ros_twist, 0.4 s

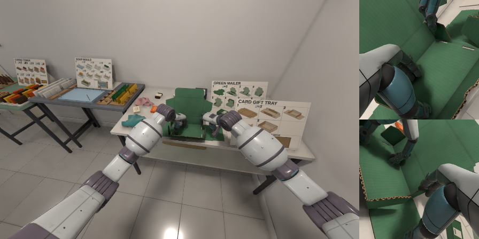R 810 -155 843, 35 -13 -93, 75 63 19, 98, tips 22 -2 153, 31 119 154, 5 115 154. L 804 41 803, 0 -1 -100, -88 48 -1, 68, tips 20 -13 153, 30 -102 154, 6 -102 155. Base. Head 4 42. Camera 201 5 1433, 75 5 -66, 7 -100 0

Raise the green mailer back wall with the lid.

right_twist: {linear: {x: -0.009, y: 0.007, z: -0.023}, angular: {x: 0.22, y: -0.40, z: -0.10}}
right_gripper: {position: 0.097}
right_thumb: {thumb_x: 0.000, thumb_y: 0.000, thumb_z: 0.000}
right_index: {index_x: -0.003, index_y: -0.002, index_z: 0.001}
right_middle: {middle_x: 0.001, middle_y: 0.006, middle_z: 0.001}
left_twist: {linear: {x: 0.000, y: 0.000, z: 0.000}, angular: {x: 0.00, y: 0.00, z: 0.00}}
left_gripper: {position: 0.076}
left_thumb: {thumb_x: 0.000, thumb_y: 0.000, thumb_z: 0.000}
left_index: {index_x: 0.000, index_y: 0.000, index_z: 0.000}
left_middle: {middle_x: 0.000, middle_y: 0.000, middle_z: 0.000}
cmd_vel: {linear: {x: 0.000, y: 0.000}, angular: {z: 0.000}}
head: {pan: 0.00, tilt: 0.00}
